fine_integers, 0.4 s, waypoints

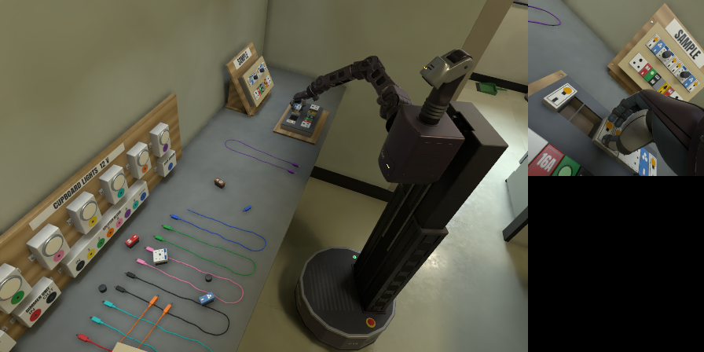R 331 -642 75, 1 0 -100, 93 -37 1, 20, tips 13 23 104, 20 56 105, 5 55 105, -8 33 55, -18 33 49. Base. Camera 634 841 1026, -9 -71 -70, -99 2 10
33105,-64162,7505,25970,17543,150,1986,1290,2304,10448,1992,5551,10525,513,5549,10527,-821,3331,5453,-1802,3327,4889,0,0,0

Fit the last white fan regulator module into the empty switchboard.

33252,-63140,10534,25459,18361,35,5032,1290,488,10449,1992,7352,10525,514,7404,10527,-821,3331,5465,-1800,3334,4951,14,15,3
